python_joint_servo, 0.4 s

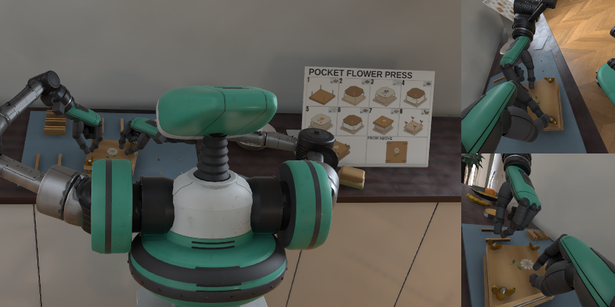R joints 95 24 -90 98 47 -28 54, 555 159 71, 9 48 -87, 68 61 41, 0, tips 14 36 124, 16 58 125, 7 44 74, -10 40 66, -22 39 60. L joints 116 67 -101 92 129 -73 -56, 520 259 95, -14 -3 -99, -22 98 1, 0, tips 24 -42 121, 17 -54 123, 6 -43 66, -10 -41 60, -22 -40 53. Torso joints 131. Base. Camera -917 218 1184, 78 -19 -60, -15 -98 12
right.servo_j([1.652, 0.426, -1.573, 1.712, 0.814, -0.490, 0.950])
right.gripper.move(0.000)
right.move_thumb(0.014, 0.036, 0.124)
right.move_index(0.016, 0.058, 0.125)
right.move_middle(0.007, 0.044, 0.074)
right.move_ring(-0.010, 0.040, 0.066)
right.move_little(-0.022, 0.039, 0.060)
left.servo_j([2.032, 1.166, -1.765, 1.601, 2.247, -1.271, -0.977])
left.gripper.move(0.000)
left.move_thumb(0.024, -0.042, 0.121)
left.move_index(0.017, -0.054, 0.123)
left.move_middle(0.006, -0.043, 0.066)
left.move_ring(-0.010, -0.041, 0.060)
left.move_little(-0.022, -0.040, 0.053)
torso.move(0.131)
base.move(0.000, 0.000, 0.000)

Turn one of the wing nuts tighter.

right.servo_j([1.639, 0.418, -1.581, 1.696, 0.805, -0.487, 0.949])
right.gripper.move(0.014)
right.move_thumb(0.010, 0.022, 0.126)
right.move_ring(-0.010, 0.041, 0.066)
right.move_little(-0.021, 0.039, 0.060)
left.servo_j([2.044, 1.158, -1.750, 1.587, 2.252, -1.298, -0.966])
left.gripper.move(0.015)
left.move_thumb(0.015, -0.025, 0.125)
left.move_index(0.015, -0.067, 0.126)
left.move_middle(0.006, -0.043, 0.074)
left.move_ring(-0.010, -0.041, 0.063)
left.move_little(-0.021, -0.040, 0.058)
